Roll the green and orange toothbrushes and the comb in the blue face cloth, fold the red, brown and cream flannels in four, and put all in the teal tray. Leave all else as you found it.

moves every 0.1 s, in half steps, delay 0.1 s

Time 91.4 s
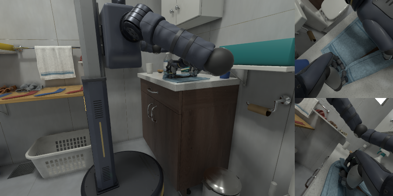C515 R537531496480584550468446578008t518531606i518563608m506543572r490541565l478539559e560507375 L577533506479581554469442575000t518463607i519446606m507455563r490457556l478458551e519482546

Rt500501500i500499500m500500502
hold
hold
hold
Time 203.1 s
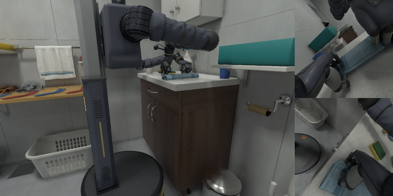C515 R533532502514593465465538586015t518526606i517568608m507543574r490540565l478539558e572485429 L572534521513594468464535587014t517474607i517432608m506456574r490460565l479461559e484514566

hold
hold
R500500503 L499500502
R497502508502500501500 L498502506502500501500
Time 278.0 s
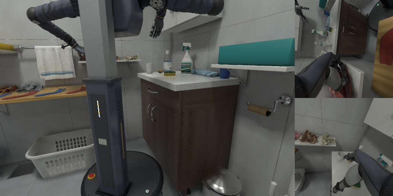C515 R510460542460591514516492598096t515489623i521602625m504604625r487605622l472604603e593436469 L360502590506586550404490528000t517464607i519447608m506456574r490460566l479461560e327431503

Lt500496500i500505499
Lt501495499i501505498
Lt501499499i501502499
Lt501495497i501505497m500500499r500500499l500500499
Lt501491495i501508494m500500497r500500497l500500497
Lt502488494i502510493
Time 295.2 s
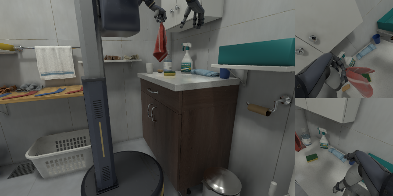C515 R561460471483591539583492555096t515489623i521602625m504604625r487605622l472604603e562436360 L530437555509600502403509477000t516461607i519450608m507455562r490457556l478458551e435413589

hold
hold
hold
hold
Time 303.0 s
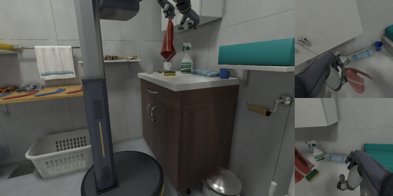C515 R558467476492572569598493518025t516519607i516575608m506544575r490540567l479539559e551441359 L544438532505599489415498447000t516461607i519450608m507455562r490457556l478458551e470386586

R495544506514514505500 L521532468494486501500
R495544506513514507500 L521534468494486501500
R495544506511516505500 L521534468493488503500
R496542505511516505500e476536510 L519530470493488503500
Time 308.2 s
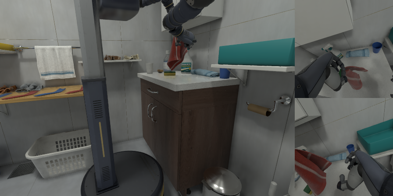C515 R557485480504557582600500495025t516519607i516575608m506544575r490540567l479539559e539457362 L554452518505598481428490431000t516461607i519450608m507455562r490457556l478458551e490391578

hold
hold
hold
Ri500499500
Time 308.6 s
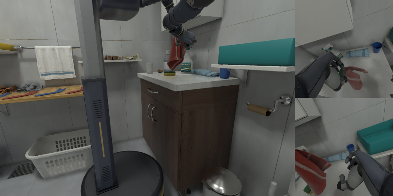C515 R557485480504557582600500495025t516519607i516575608m506544575r490540567l479539559e539457362 L554452518505598481428490431000t516461607i519450608m507455562r490457556l478458551e490391578

R502500504500498500500t501504500i501495500
R505502511
R510504520500494500500
R516506526500490500500t500502500
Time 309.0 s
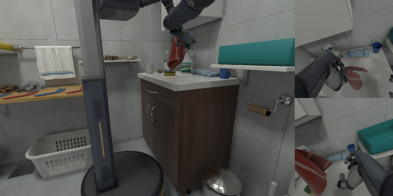C515 R559486483501557582600500498019t517523607i517570608m506544575r490540567l479539559e540457364 L554452518505598481428490431000t516461607i519450608m507455562r490457556l478458551e490391578

R518508533500490500500
R520510537498488499500
R521510540498486499500t500500499i500497499m500500499r500500499e529494528
R521510540500488500500t500501500i499500500e531492529
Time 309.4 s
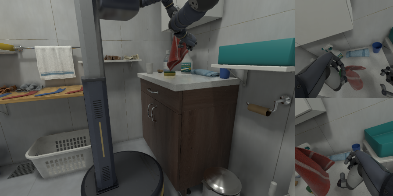C515 R562488490495558582600500506018t517524606i517569607m506544574r490540567l479539559e545457369 L554452518505598481428490431000t516461607i519450608m507455562r490457556l478458551e490391578

R521510540499488502500e525496530
R516512539499488502500i500501500e519500531
R508512540500490500500m500500501e513504534
R498514540500492500500e509508536
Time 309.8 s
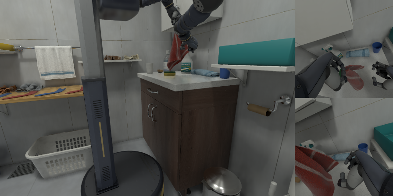C515 R566491499488558581599500515017t517525607i517569607m506544574r490540566l479539559e549457376 L554452518505598481428490431000t516461607i519450608m507455562r490457556l478458551e490391578

R496514536500494500500e505510534
R497512532500496500500e503510530
R496508522e504506522
R498504513500498500500e503504512
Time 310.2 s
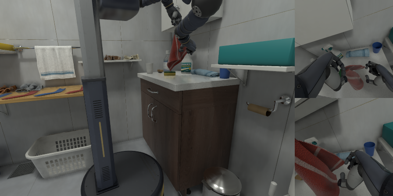C515 R564494506485558580598501518017t517525607i517569607m506544575r490540566l479539559e550459383 L554452519505598481428490431000t516461607i519450608m507455562r490457556l478458551e490391578

hold
hold
hold
hold
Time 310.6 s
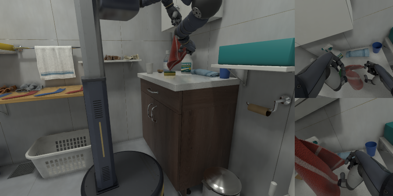C515 R565494507484558580598500519017t517525607i517569607m506544575r490540566l479539559e550459383 L554452518505598481428490431000t516461607i519450608m507455562r490457556l478458551e490391578

hold
hold
hold
hold
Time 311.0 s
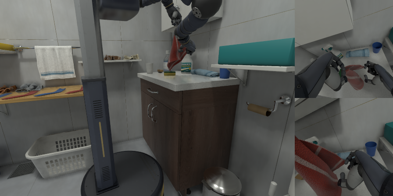C515 R565494507484558580598501519017t517525607i517569607m506544575r490540566l479539559e550459383 L554452518505598481428490431000t516461607i519450608m507455562r490457556l478458551e490391578

hold
hold
hold
hold
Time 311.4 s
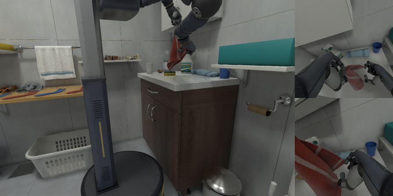C515 R565494507484558580598501519017t517525607i517569607m506544575r490540566l479539559e550459383 L554452518505598481428490431000t516461607i519450608m507455562r490457556l478458551e490391578

hold
hold
hold
hold
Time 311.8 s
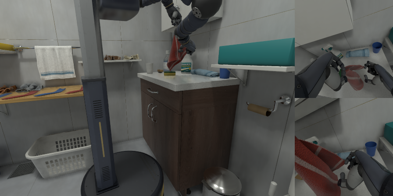C515 R565494507484558580598501519017t517525607i517569607m506544575r490540566l479539559e550459383 L554452518505598481428490431000t516461607i519450608m507455562r490457556l478458551e490391578

R499500502
Rt501505500i501496501
hold
Ri500495500
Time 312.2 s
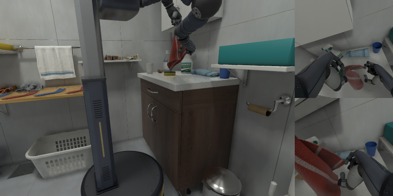C515 R564494507484558580598501519012t517528607i518567608m506544575r490540566l479539559e550459384 L554452518505598481428490431000t516461607i519450608m507455562r490457556l478458551e490391578

hold
Rt500498499i500498499m500500499
Rt499497500i500499500m500500499
Rt499499500i500498500
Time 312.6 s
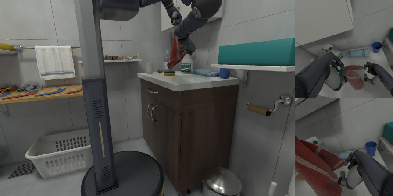C515 R564494507484558580598501519011t517528606i518564608m506543574r490540566l479539559e550459384 L554452518505598481428490431000t516461607i519450608m507455562r490457556l478458551e490391578

Rt500504498i501495498m500500498r500501498l500500499
Rt500504500i500495500m500500501r500501500l500500501
Rt500504500l500500501
Rt500503501r500500501
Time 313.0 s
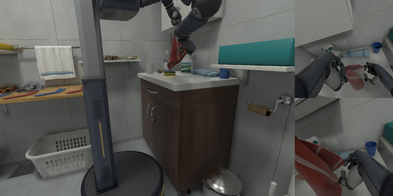C515 R564494507484558580598501519005t517531606i518560608m506543574r490541566l479539560e550459384 L554452518505598481428490431000t516461607i519450608m507455562r490457556l478458551e490391578

Ri500499500
Rt500502500
Rt501501499i501496499m500500499r500500499l500500499
Rt500503500i500495500m500501500r500499500
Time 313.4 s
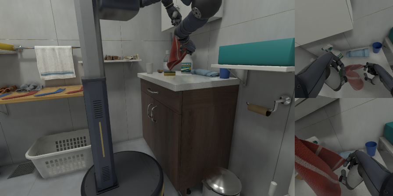C515 R564494507484558580598501519001t517534606i518558608m506543574r490541566l479539560e550459384 L554452518505598481428490431000t516461607i519450608m507455562r490457556l478458551e490391578

Rt500504500i500495500
Ri501496500m500500501
Rt500503500i501495499l501500501
Ri501495499
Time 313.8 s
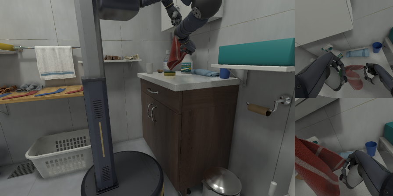C515 R564494507484558580598501519000t517538606i519552608m506543574r490540566l479539559e550459384 L554452518505598481428490431000t516461607i519450608m507455562r490457556l478458551e490391578

Rt500503500i500496499
Rt500504500i500496499
Rt500505500
hold
Rt500502499i500499499r500501500
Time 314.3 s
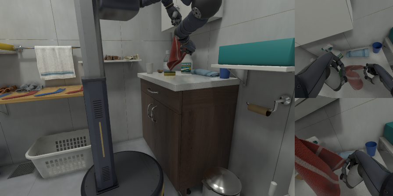C515 R564494507484558580598501519000t517540608i519551608m506543574r490540566l479539560e550459384 L554452518505598481428490431000t516461607i519450608m507455562r490457556l478458551e490391578

Rt501503498m500500498r500501498l500500498
Ri501498498m500500497
Rt501503498m500500497r500500497l500500497
Rt501502498m500500497r500500497
Rm500500497l500501498
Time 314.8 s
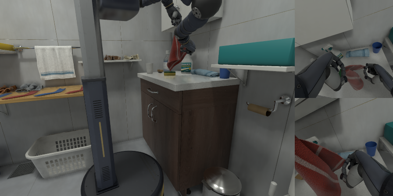C515 R564494507484558580598501519000t517540607i520551608m506543571r490540564l479539557e550459384 L554452518505598481428490431000t516461607i519450608m507455562r490457556l478458551e490391578

Rr500501498l500501498
Ri500498499
Rm500500499r500501499
hold
Ri500499499
hold
R500498497t500502499
R502496494
R504492488t500497500i500504500m500500501
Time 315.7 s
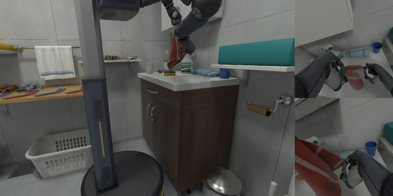C515 R565493506484558580598501519000t517540606i519552608m506543568r490541561l478540555e550459383 L554452518505598481428490431000t516461607i519450608m507455562r490457556l478458551e490391578

R503486482t498487502i498516501m500500502r500500502l500500502
R505484476t497479501i497520500m500501504r500499505l500500503
R506482475t498481501i497522500m500500505
R508482476t499487500i498513499
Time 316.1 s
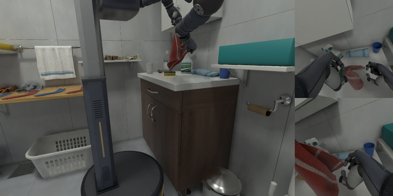C515 R566491502484558580598500519017t515525608i517569608m506544571r490541564l478540557e551456378 L554452518505598481428490431000t516461607i519450608m507455562r490457556l478458551e490391578

R507484480t500494499l500500501
R505488486
R503492490t501500499i500499500
Ri500499500l501499501
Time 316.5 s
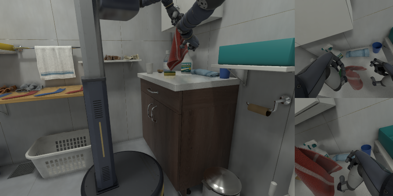C515 R567487498484558580598501519030t515516607i516578608m506543574r490540566l478540559e551454375 L554452518505598481428490431000t516461607i519450608m507455562r490457556l478458551e490391578

hold
hold
hold
hold
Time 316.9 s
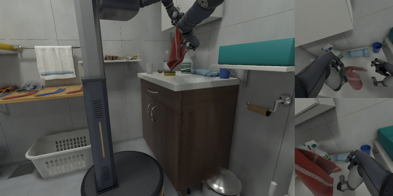C515 R567487498484558580598501519029t516517607i516577608m506543574r490540566l479539559e551454375 L554452518505598481428490431000t516461607i519450608m507455562r490457556l478458551e490391578

hold
hold
hold
hold
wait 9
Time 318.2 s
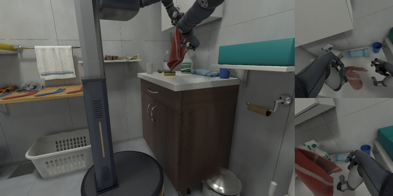C515 R567487498484558580598501519029t516517607i516577608m506543574r490540566l479539559e551454375 L554452518505598481428490431000t516461607i519450608m507455562r490457556l478458551e490391578

hold
hold
hold
hold
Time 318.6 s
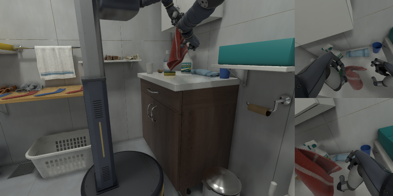C515 R567487498484558580598501519029t516517607i516577608m506543574r490540566l479539559e551454375 L554452518505598481428490431000t516461607i519450608m507455562r490457556l478458551e490391578

hold
hold
hold
hold
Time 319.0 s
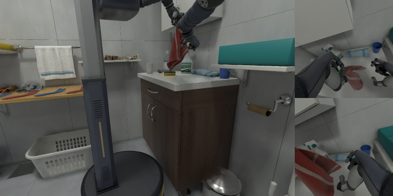C515 R567487498484558580598501519029t516517607i516577608m506543574r490540566l479539559e551454375 L554452518505598481428490431000t516461607i519450608m507455562r490457556l478458551e490391578

hold
hold
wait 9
R503500502500498500500
R507502507500496500500
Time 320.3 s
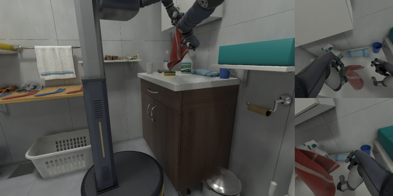C515 R567487498484558580598501519029t516517607i516577608m506543574r490540566l479539559e552454375 L554452518505598481428490431000t516461607i519450608m507455562r490457556l478458551e490391578

R513504517501492498500e518486513
R518506523501488498500e523482519
R521508530500486500500e522484524
R517512532500486500500
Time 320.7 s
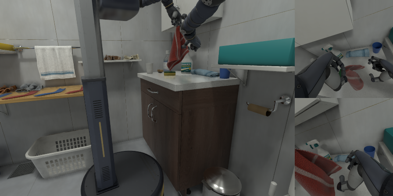C515 R571489504477557579596500529029t516517607i516577608m506543574r490540566l479539559e556451379 L554452518505598481428490431000t516461607i519450608m507455562r490457556l478458551e490391578

R508516533500490500500
R498520530
R493518530
R492518524
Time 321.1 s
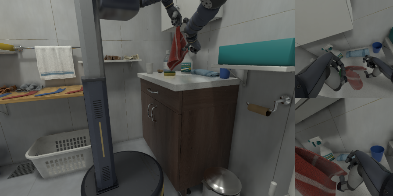C515 R571493510474557578595500532029t516517607i516577608m506543574r490540566l479539559e557453386 L554452518505598481428490431000t516461607i519450608m507455562r490457556l478458551e490391578

R494512518
R496508509
R498504503
hold
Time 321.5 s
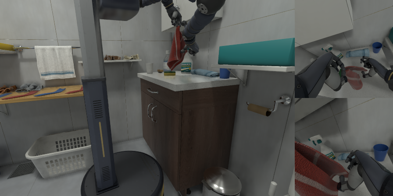C515 R570495513474557578595500532029t516517607i516577608m506543574r490540566l479539559e556455388 L554452518505598481428490431000t516461607i519450608m507455562r490457556l478458551e490391578

hold
R500500500500498500500
hold
hold
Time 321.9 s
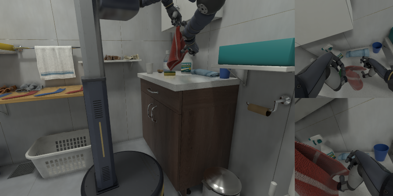C515 R570495513473557578595500532029t516517607i516577608m506543574r490540566l479539559e556454388 L554452518505598481428490431000t516461607i519450608m507455562r490457556l478458551e490391578

hold
hold
hold
hold
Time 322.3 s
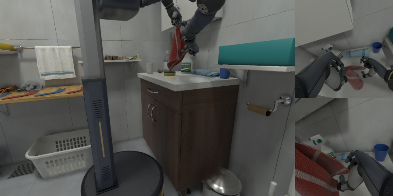C515 R570495513473557578595500533029t516517607i516577608m506543574r490540566l479539559e556454388 L554452518505598481428490431000t516461607i519450608m507455562r490457556l478458551e490391578

hold
hold
hold
hold
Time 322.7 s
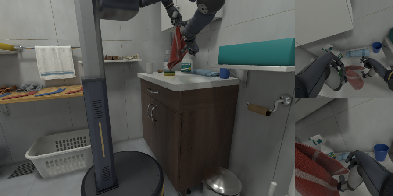C515 R570495513473557578595500533029t516517607i516577608m506543574r490540566l479539559e556454388 L554452518505598481428490431000t516461607i519450608m507455562r490457556l478458551e490391578

hold
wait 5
Rt500501500i500499500
Rt501505500i501495500
hold
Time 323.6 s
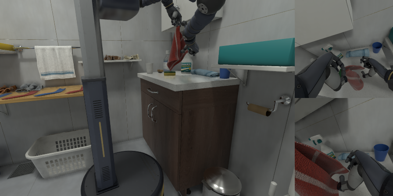C515 R570495513473557578595500533027t516518607i516576608m506543574r490540566l479539559e556454388 L554452518505598481428490431000t516461607i519450608m507455562r490457556l478458551e490391578

Rt501505500i501495500
Ri500495500
Ri500495500
Ri500495500
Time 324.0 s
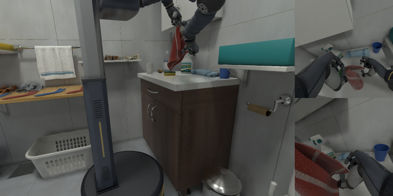C515 R570495513473557578595500533018t517523607i517568608m506543574r490540566l479539559e556454388 L554452518505598481428490431000t516461607i519450608m507455562r490457556l478458551e490391578

Rt500503500i500495500
Rt500503500i500495500
Rt501504500i501495500
Rt501504500i501495500
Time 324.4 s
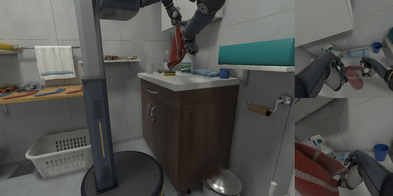C515 R570495513473557578595500533011t517527607i518562608m506543574r490540566l479539559e556454388 L554452518505598481428490431000t516461607i519450608m507455562r490457556l478458551e490391578

Rt501504500i501495500
Rt500504500i500495500
Rt500504500i500495500
Rt500504499i501495500
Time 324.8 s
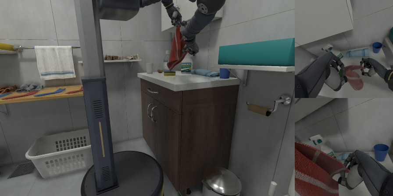C515 R570495513473557578595500533004t518531607i518557608m506543574r490540566l479539559e556454388 L554452518505598481428490431000t516461607i519450608m507455562r490457556l478458551e490391578

Rt500504500i501495500
Rt500504500i501495500
Rt500504500i500495499
Ri501495499
